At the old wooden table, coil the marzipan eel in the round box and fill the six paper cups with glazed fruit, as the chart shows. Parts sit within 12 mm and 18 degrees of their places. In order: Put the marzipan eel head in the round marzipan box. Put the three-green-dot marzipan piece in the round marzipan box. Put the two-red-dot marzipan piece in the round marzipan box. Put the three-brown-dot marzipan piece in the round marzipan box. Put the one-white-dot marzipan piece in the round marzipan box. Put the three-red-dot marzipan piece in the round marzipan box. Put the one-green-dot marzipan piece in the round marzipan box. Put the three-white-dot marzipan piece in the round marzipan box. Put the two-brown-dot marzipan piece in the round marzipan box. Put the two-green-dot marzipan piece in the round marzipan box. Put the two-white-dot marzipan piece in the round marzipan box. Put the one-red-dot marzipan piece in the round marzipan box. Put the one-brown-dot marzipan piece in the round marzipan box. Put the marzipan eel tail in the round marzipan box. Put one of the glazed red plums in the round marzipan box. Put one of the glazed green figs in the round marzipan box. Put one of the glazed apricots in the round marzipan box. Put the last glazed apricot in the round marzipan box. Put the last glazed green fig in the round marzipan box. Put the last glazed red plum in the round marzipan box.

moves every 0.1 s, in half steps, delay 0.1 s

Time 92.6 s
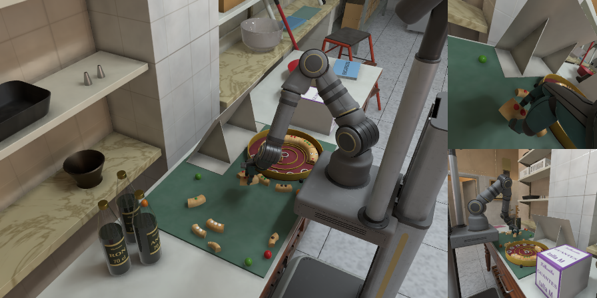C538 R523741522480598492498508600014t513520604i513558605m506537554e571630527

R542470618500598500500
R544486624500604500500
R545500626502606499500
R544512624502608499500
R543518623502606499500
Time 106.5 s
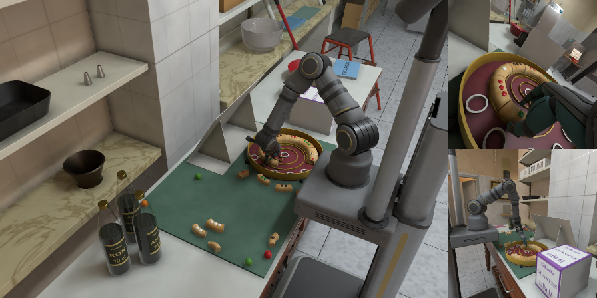C538 R547751560487598515571499570023t512514605i512564606m505537562e575637539

R467446482499470498500
R444446467498446497500
R425454451498422497500
R412464438496406495500e507470465
R406478430498398494500e502480476
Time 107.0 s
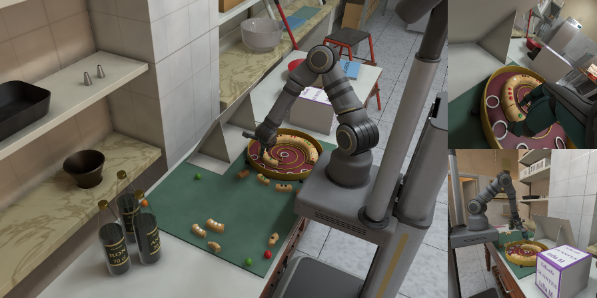C538 R536739552484598509540499592022t512515605i512564606m505537562e578628530

R408490426498396494500e498490484
R412496423501396494500e493494488
R418498419501394494500e494498492
R421498416501394494500
R426500413501394494500
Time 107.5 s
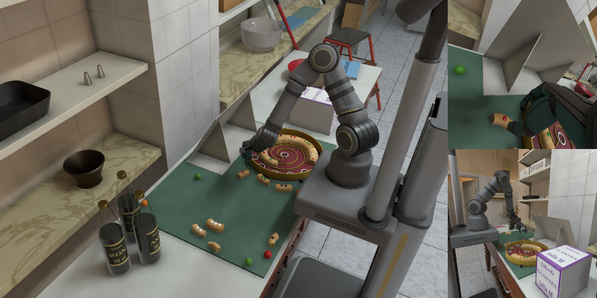C538 R516737535488599496460498592022t512515605i512564606m505537562e576627527

R431500409502394496500
R439500406503394498500
R444500403503394498500e485514506
R448500402506394498500e479518505
R453502398504394499500e471522504
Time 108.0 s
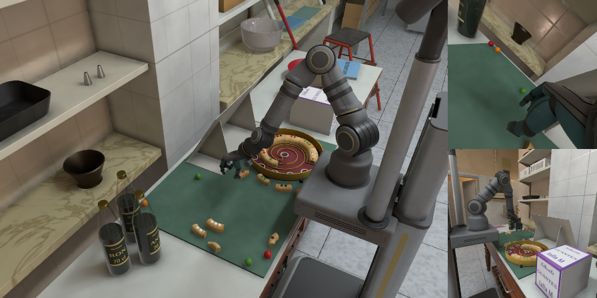C538 R502737513497600493405499532022t512515605i512564606m505537562e573629527

R458506395506394501500e462526498
R463512391506394501500e450534497
R469520389506394501500
R474526390504398502500
R480530395504404502500
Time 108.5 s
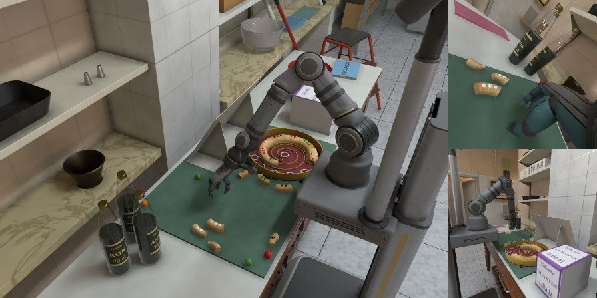C538 R493740489501600498413500451022t512515605i512564606m505537562e561636524

R487526411502420503500
R493520436501442502500
R497514462500466503500
R500506483
hold
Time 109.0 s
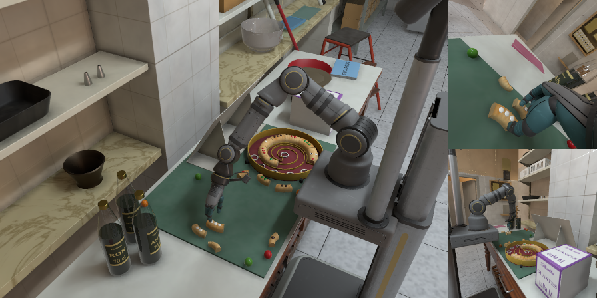C538 R491745473500600500447500415022t512515605i512564606m505537562e553644522

R500500500500500500500
R501500502
hold
R501504502
R500514503
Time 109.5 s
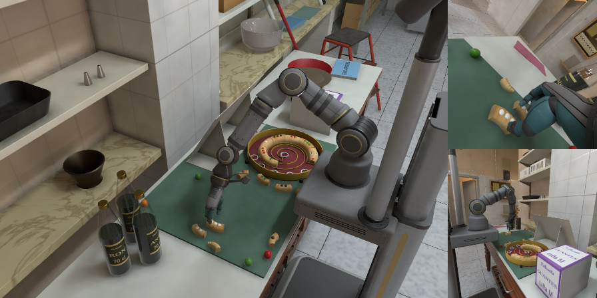C538 R491745472499600500447500415022t512515605i512564606m505537562e553644521

R500526503499500498500
R498534504
R500538503
R500536503
R500530503t500505500i500494500
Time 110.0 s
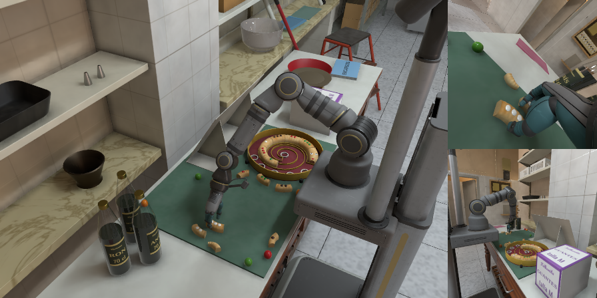C538 R491753473500600500447500415022t512515605i512564606m505537562e550650523

R500520503
R501512502t500505500i500494500
Rt500505500i500494500
Rt500505500i500498500
Rt500503499i501495499
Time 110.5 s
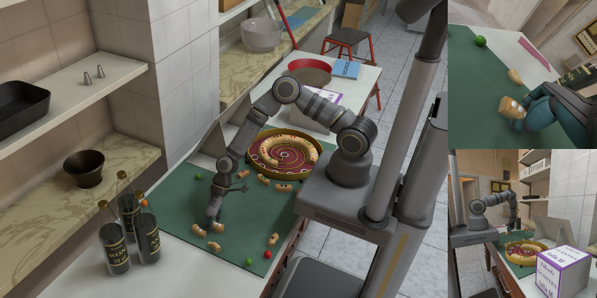C538 R491756473500600500447500415014t513521605i512558606m505537562e549652523

Rt501508498i502490497m500500498
Rt501512496i502485495m500500497
Rt501513496
Rt501514496m500500497
R500496500i502487497
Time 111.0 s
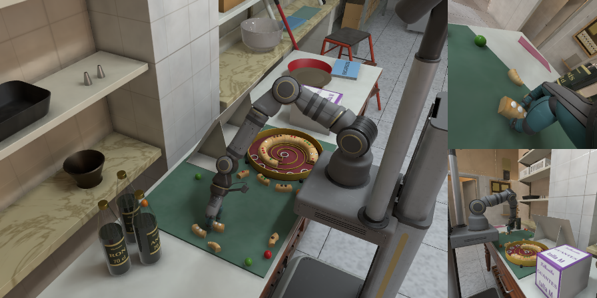C538 R491756473500600500447500415012t513522604i513555605m505537559e549652523

R500492500m500500497
R500482500
R501468502
R506454505502498499500m500500498
R512442513
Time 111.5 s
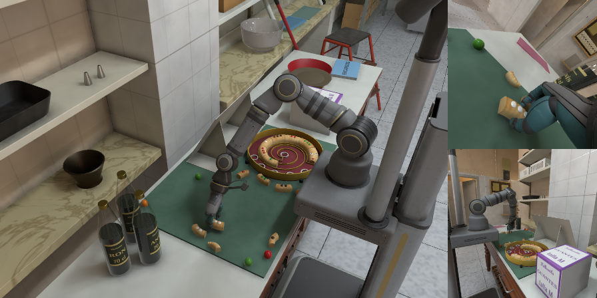C538 R491751473500600500447500415012t513522604i513555606m505537556e551648523

R529438533500494500500
R550438558500490500500m500501498e560446531
R570448582500484500500e573450543
R585460596499482498500
R592476606499480498500
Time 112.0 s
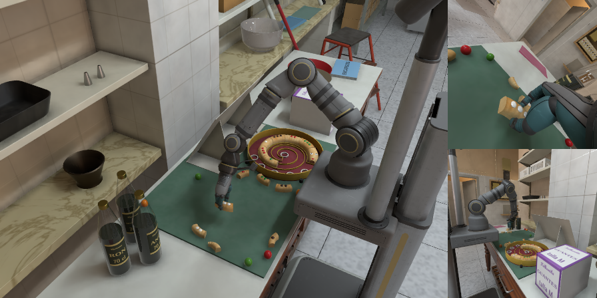C538 R502739486500600500455500411012t513522604i513555606m505538553e565637530

R597488610499480498500
R596496611499480498500
R597500610500480497500
R596500611500480497500
R597500610500478497500
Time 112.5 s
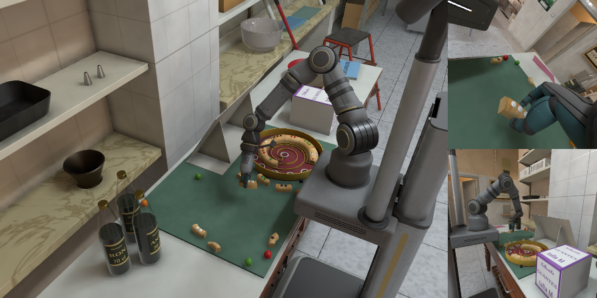C538 R524737511500600500469500405012t512522604i513555606m505538553e583634539

R596502611500478500500
R596504611500478500500
R596510611499480498500
R597516610500480497500
R595522606500480497500t503513497
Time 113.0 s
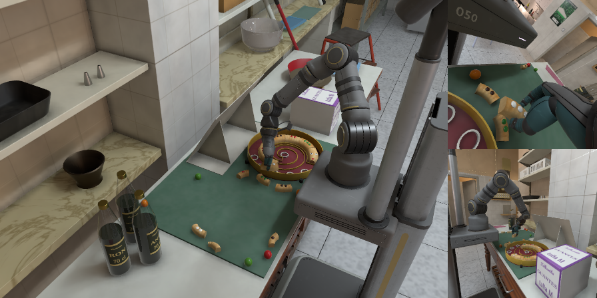C538 R546738535500600500484500401012t512522604i513555606m505538553e597634544

R589524601502480499500
R574522585502484499500
R553518563502488499500
R532512536
R513506518
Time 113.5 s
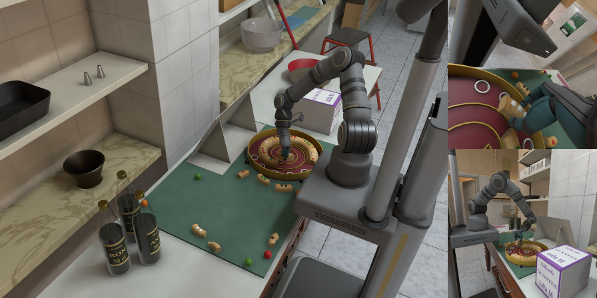C538 R561743552500600500495500400012t514522604i513555606m505538553e603639547

hold
Rt500513497i502487496
hold
hold
hold
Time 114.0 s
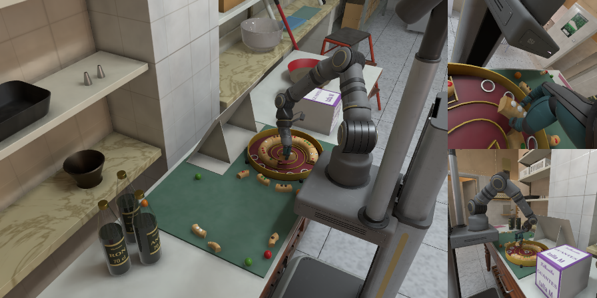C538 R561743553500600501496501400012t514522604i513555605m505538553e603639548

hold
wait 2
R497514500499498498500
R496530498497498500500
R496540498
R497542500500502500500
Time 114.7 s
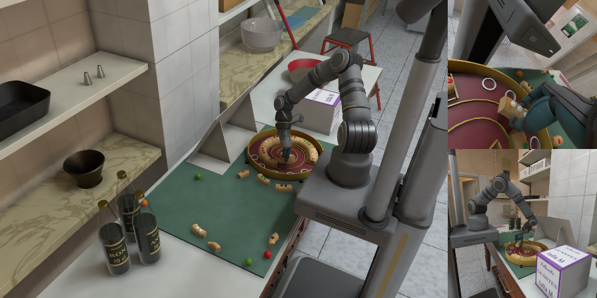C538 R561747553501600499497499400012t513522604i513555605m505538553e601643550

R497536500500504500500
R496530501501506502500
R494520499500508500500
R496514501500508500500
R496506501
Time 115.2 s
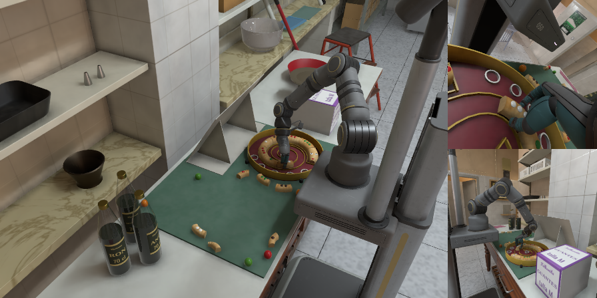C538 R560754552501600499492499400012t513522604i513555605m505538553e601647552

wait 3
Rt501510497i501490497
Rt500503499i500497499
R500500500t500499500i500501500
Rt500499500i500501500
Rt500499500i500502500
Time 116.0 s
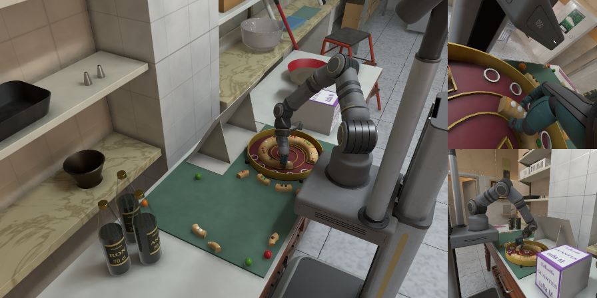C538 R560754553500600499491499400015t513520604i513556605m505538553e601647552

Rt500498500i500502500
Rt500495500i500506500m500500501
Rt500496500i500505500m500499505
Rt500498500m500500505
Rm500500505
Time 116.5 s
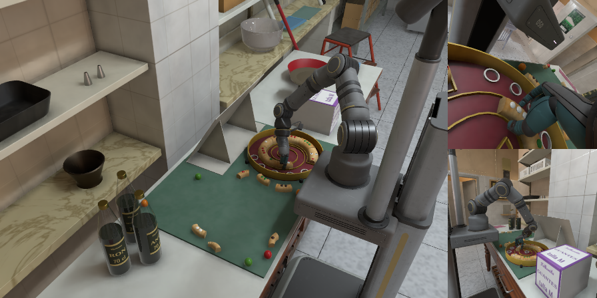C538 R560754553500600499491499400022t513515604i513563606m505537556e601647552

Rm500500505
R500496500
R500492500
R500480500
R499468498t500501500
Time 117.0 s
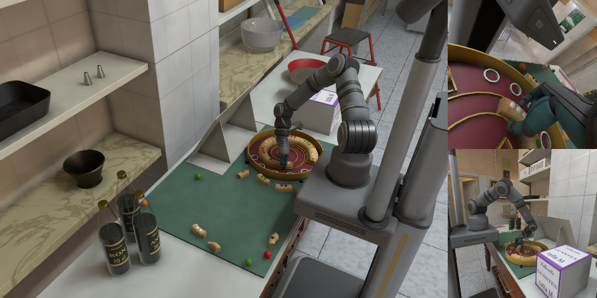C538 R560753553500600499491499400022t513515604i513563606m505537562e601646552

R497460485501500494500
R494458468499502488500
R485464432498502477500
R480472398497502465500
R474488373497502455500
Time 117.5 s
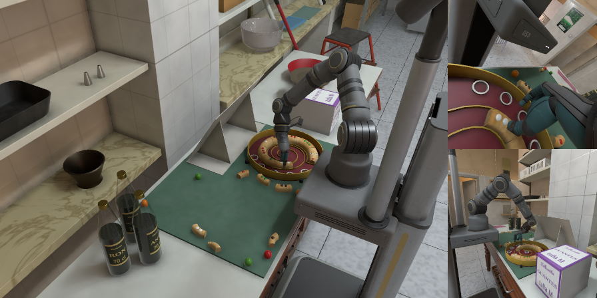C538 R559746547507600499490500400021t513516604i513563606m505537562e599640548

R476500369496502454500
R481510393496502464500
R488510427497502475500
R493508463498502487500
hold
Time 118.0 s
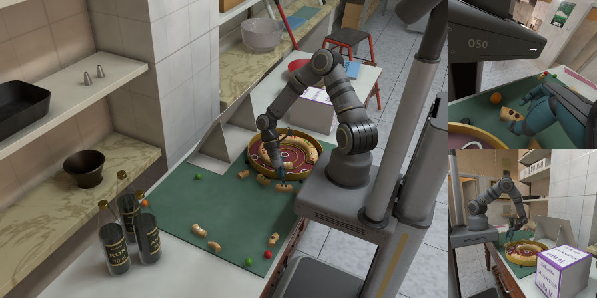C538 R555745521538593497489501401021t513516604i513563606m505537562e582639544

hold
hold
R498508501
R497518500
R496530501
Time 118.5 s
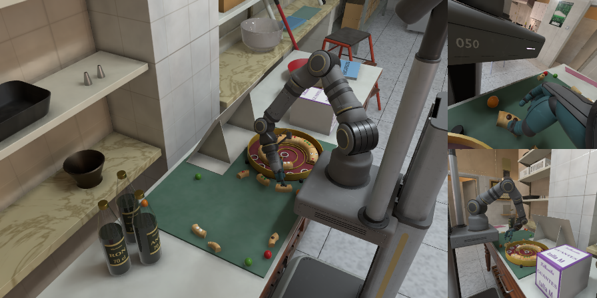C538 R555747520539592496488500401021t513516604i513563606m505537562e581641544

R497536500
R498538501
R500534500498500501500t499503500i499497500
R500524500t499505500i499495500
R500516500t500505500i500495500
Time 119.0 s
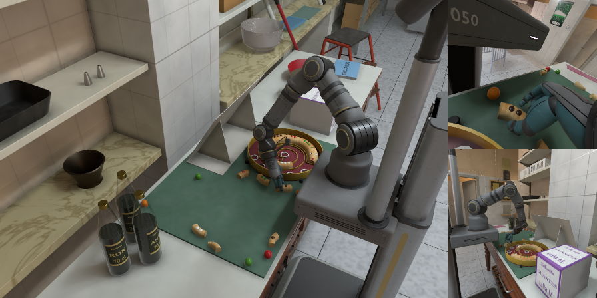C538 R555754520539592495488500401019t513518604i513562606m505537562e579646547

Rt500504500i500494500
Rt500504500i500494500
Rt500499500i500498500
Rt500505499i501494498
Rt501510497i502489496m500500498
Rt501514496i502487496m500500497
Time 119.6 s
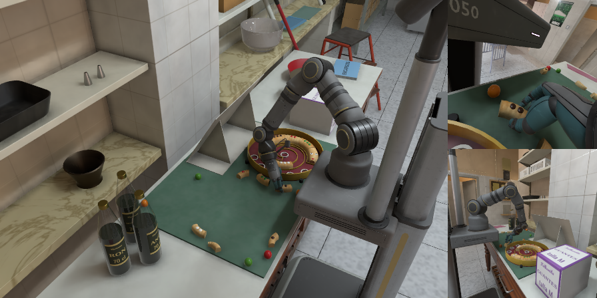C538 R554756520538592495488500401013t513521605i513556605m505537562e579648547

hold
Rm500500497
R500496500t501513497
R500490500m500500497
R500476500
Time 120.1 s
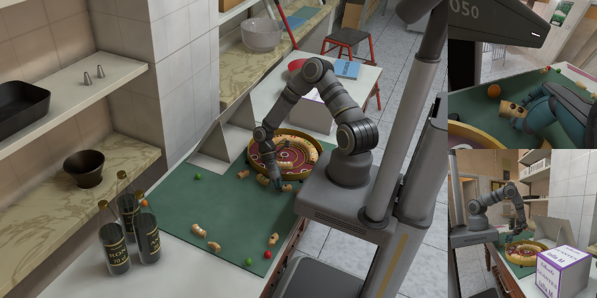C538 R555756520538592495488500401011t513523604i513555605m505537557e579647547

R500462503
R505448511500494500500m500500498
R513440525500484500500
R529442553499464498500
R546450580499448498500m500501498
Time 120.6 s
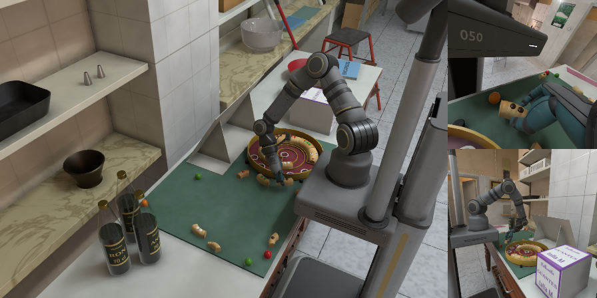C538 R556745523538592498495500400011t513523604i513555605m505537554e582639544

R560470605500432497500
R566488618502422499500
R567506619500422497500
R561514611500426497500
R548516586500444497500
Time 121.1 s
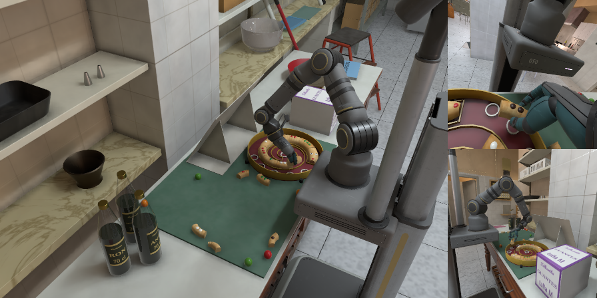C538 R569741547534592517546500411011t513523604i513555605m505538553e584638544

R532514558502460499500
R517508530
R507504512502490499500
R502500503
hold
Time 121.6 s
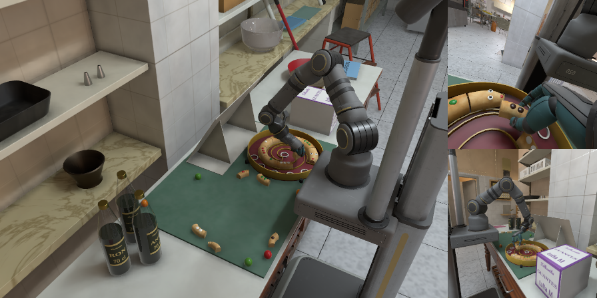C538 R575744557530592525566499425011t513523604i513555605m505538553e584639544

hold
R500514500501502502500
R497526500
R497538500501504502500
R497540500
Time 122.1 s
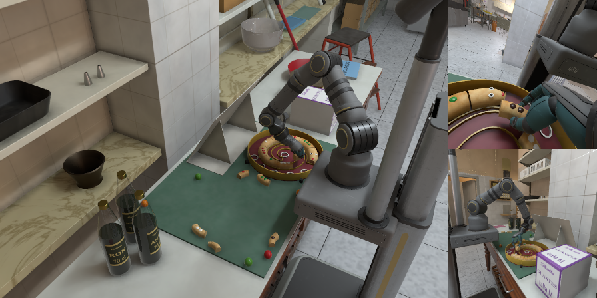C538 R575747557529592526565500424011t513523604i513555605m505538553e583642546

R498536497501506502500
R496530498501506502500
R496520498500508500500
R496514498498508501500
R496506498
